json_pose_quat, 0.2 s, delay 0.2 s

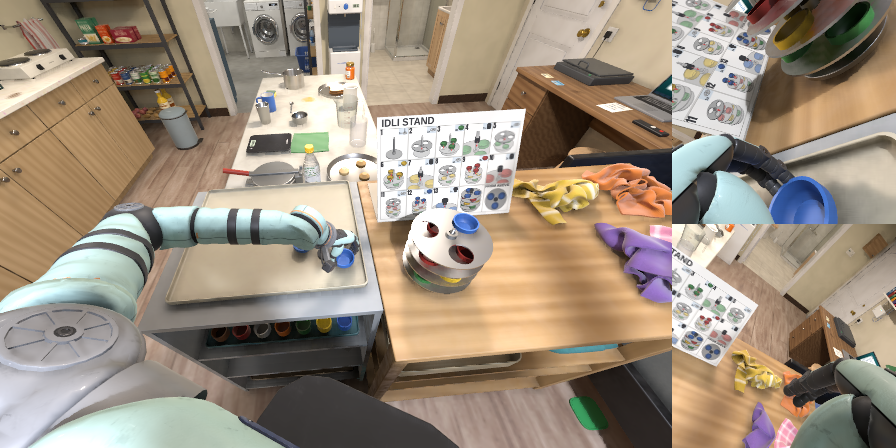R 393 -367 530, 0 0 -100, 100 0 0, 81, tips 13 -10 103, 18 89 104, 3 89 105. L 452 160 31, -1 0 -100, -88 47 0, 50, tips 13 -7 104, 20 -69 106, 6 -70 105. Base. Head 22 45. Camera 99 30 579, 61 26 -74, 37 -93 -2
{"right": {"position": [0.393, -0.367, 0.530], "rotation": [0.000, -0.707, -0.707, -0.001], "gripper": 0.081, "thumb": [0.013, -0.010, 0.103], "index": [0.018, 0.089, 0.104], "middle": [0.003, 0.089, 0.105]}, "left": {"position": [0.452, 0.160, 0.031], "rotation": [0.003, 0.513, -0.858, -0.001], "gripper": 0.050, "thumb": [0.013, -0.007, 0.104], "index": [0.020, -0.069, 0.106], "middle": [0.006, -0.070, 0.105]}, "base": [0.000, 0.000, 0.000], "head": [0.378, 0.782]}

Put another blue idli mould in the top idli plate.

{"right": {"position": [0.393, -0.366, 0.530]}, "left": {"position": [0.454, 0.142, 0.101], "gripper": 0.035, "thumb": [0.014, -0.019, 0.104], "index": [0.019, -0.064, 0.105], "middle": [0.006, -0.063, 0.104]}}
